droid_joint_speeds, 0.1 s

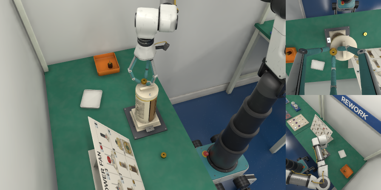R joints 78 55 -89 124 80 -86 13, 482 -206 253, 0 1 -100, 56 83 1, 31, tips 0 -22 199, 19 11 200, -18 11 199. Torso joints 533. Base. Camera 701 428 979, -20 -60 -78, -96 29 3

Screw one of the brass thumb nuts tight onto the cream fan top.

[0.06, -0.06, -0.05, -0.02, 0.03, -0.09, -2.01, 0.83, 0.000, 0.000, 0.000, 0.000, 0.000, 0.000, 0.000, 0.000, 0.000, 0.000, 0.000, 0.000, 0.00]
